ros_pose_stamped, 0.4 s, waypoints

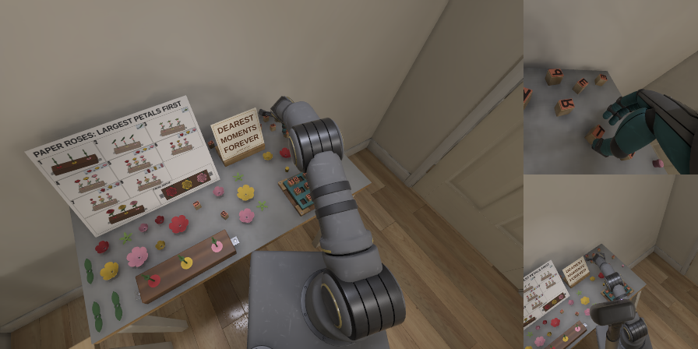R 669 69 46, 3 6 -100, 85 -52 0, 32, tips 13 17 104, 21 61 106, 6 61 106. Base. Head 1 57. Camera 10 160 738, 54 1 -84, 1 -100 0
pose: {position: {x: 0.6692, y: 0.0693, z: 0.0455}, orientation: {x: -0.872, y: -0.488, z: -0.029, w: 0.019}}
gripper: {position: 0.0316}
thumb: {thumb_x: 0.0126, thumb_y: 0.0171, thumb_z: 0.1045}
index: {index_x: 0.0206, index_y: 0.0612, index_z: 0.1057}
middle: {middle_x: 0.0056, middle_y: 0.0615, middle_z: 0.1056}
base: {forward: 0.0000, left: 0.0000, turn_left: 0.000}
head: {pan: 0.014, tilt: 0.999}

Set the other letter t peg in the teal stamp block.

pose: {position: {x: 0.6696, y: 0.0694, z: 0.0324}, orientation: {x: -0.872, y: -0.488, z: -0.031, w: 0.019}}
gripper: {position: 0.0270}
thumb: {thumb_x: 0.0126, thumb_y: 0.0201, thumb_z: 0.1045}
index: {index_x: 0.0196, index_y: 0.0572, index_z: 0.1057}
middle: {middle_x: 0.0056, middle_y: 0.0575, middle_z: 0.1056}
